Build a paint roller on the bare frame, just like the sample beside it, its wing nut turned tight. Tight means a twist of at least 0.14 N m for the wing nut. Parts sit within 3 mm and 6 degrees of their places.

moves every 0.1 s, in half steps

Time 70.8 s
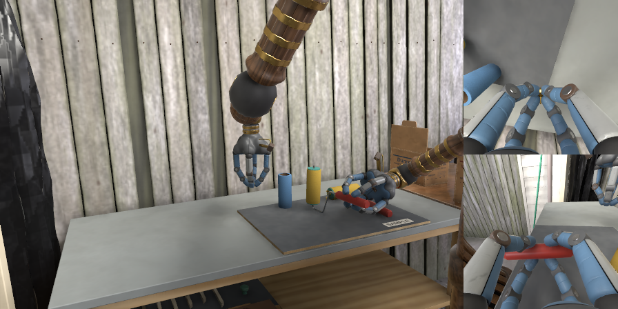C511 R596595528414513451475574563033t500474677i526496677m498526677r474505677e686516490 L516584557500600501483501401009t500513680i514499679m500485680r485500679e513504452

Rt497517491 L556424509497466500500
Rt497517490 L569436514500466500500i497502499m500504498r501499500
Rt497517490 L583452516500468500500
Rt497517490 L591464518500468500500e531488538
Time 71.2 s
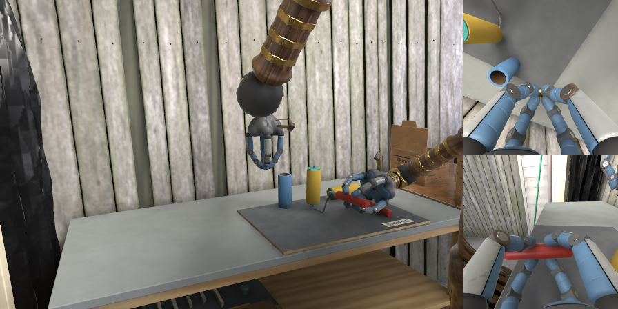C511 R596595528414513451475574563033t500474677i526497677m498526677r474505677e686516490 L531570560499600501508501400009t500513680i514500679m500485680r485500679e518504456

Rt497517491 L594470517500470500500e533486539
Rt497517491 L594472517500470500500e539488539
Rt497517491 L594474517500470500500e543488539
Rt497517491 L591474515500472500500e543486539
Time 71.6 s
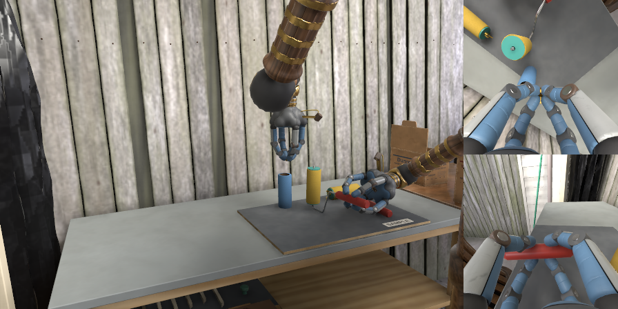C511 R596595528414513451475574563033t500474677i526496677m498526677r474505677e687516490 L552564565498600500532501405009t500513680i514500679m500485680r485500679e526502464

Rt497517491 L587474514500472500500e543484536
Rt497517491 L575478513501476498500e538484533
Rt497517491 L551486508501484498500
Rt497517491 L528492503501492498500
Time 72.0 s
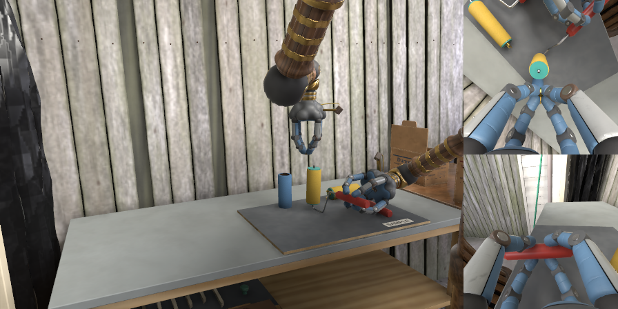C511 R596595528414513451475574563033t500474677i526496677m498526677r474505677e686516490 L568560568498600500548501412009t500513680i514500679m500485680r485500679e534499470

Rt497517491 L510494500
Rt497517490
Rt497517490
Rt497517491
